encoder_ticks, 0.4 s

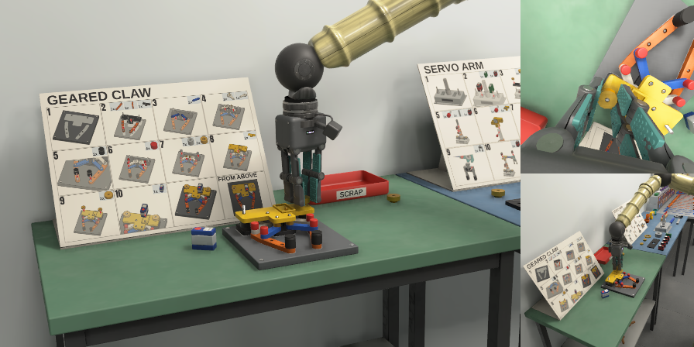R joints 112 31 51 91 -70 -64 -113, 818 -164 832, 0 0 -100, 30 95 0, 24. Torso joints 569. Base. Camera 55 869 1188, 62 -74 -24, -77 -63 -4
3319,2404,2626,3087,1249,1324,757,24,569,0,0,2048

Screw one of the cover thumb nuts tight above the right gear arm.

3322,2402,2621,3085,1254,1327,831,0,569,0,0,2048
